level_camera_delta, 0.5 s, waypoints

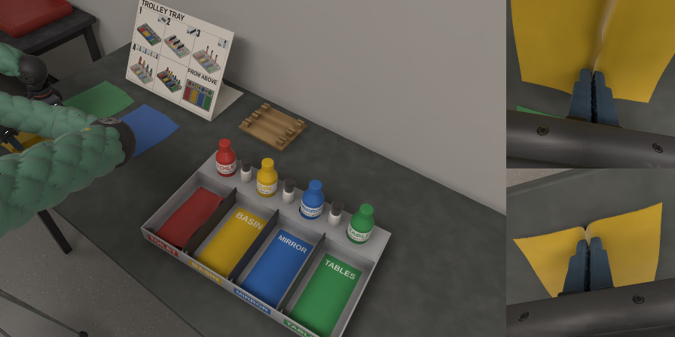R -745 902 900, 12 98 14, -78 0 62, 2. L -656 903 1008, 0 100 -1, -78 1 63, 3. Base. Camera 922, 0 75 67, 100 0 0

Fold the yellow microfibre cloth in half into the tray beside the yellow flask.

R500461499500500500502 L500462499500500500502
